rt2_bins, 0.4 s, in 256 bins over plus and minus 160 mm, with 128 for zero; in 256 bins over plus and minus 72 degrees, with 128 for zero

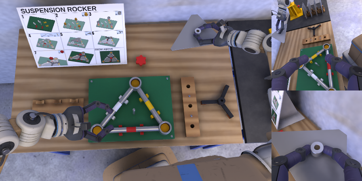R 524 -451 187, 72 38 -58, 46 -89 0, 19, tips 0 -17 146, 0 18 146. L 316 30 382, -15 -76 -63, -89 39 -26, 32, tips 0 25 146, 0 -24 147. Base. Camera 157 18 1159, 25 -12 -96, -44 -90 0

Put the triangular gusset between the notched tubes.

0 97 195 126 128 128 126 247 128 128 128 128 128 128 128 128 128 128 128 128 190 128 128 128 128 128 128 128 128 128
